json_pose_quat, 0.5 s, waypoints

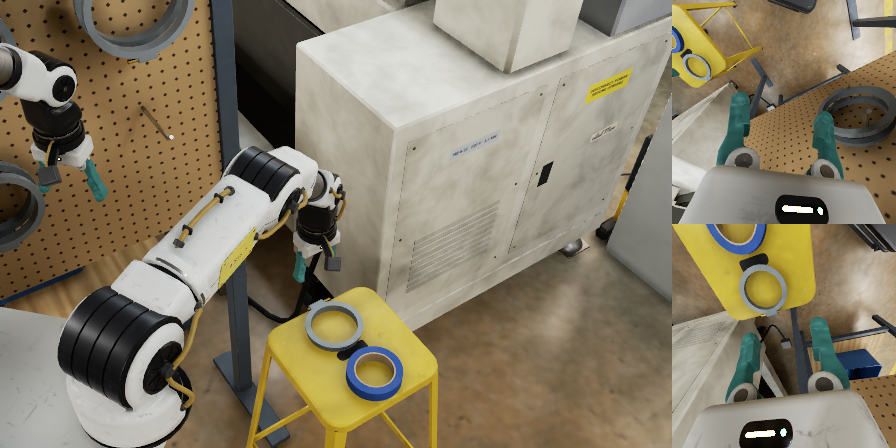R 559 -298 879, 0 0 -100, -71 71 0, 56. L 400 49 1145, 0 0 -100, 0 100 0, 72. Camera -383 -459 1945, 70 9 -71, 18 -98 5
{"right": {"position": [0.559, -0.298, 0.879], "rotation": [0.002, -0.383, 0.924, 0.001], "gripper": 0.056}, "left": {"position": [0.400, 0.049, 1.145], "rotation": [0.001, 0.000, -1.000, -0.001], "gripper": 0.072}}

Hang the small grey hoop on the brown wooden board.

{"right": {"position": [0.559, -0.299, 0.755]}, "left": {"position": [0.399, 0.049, 1.020]}}
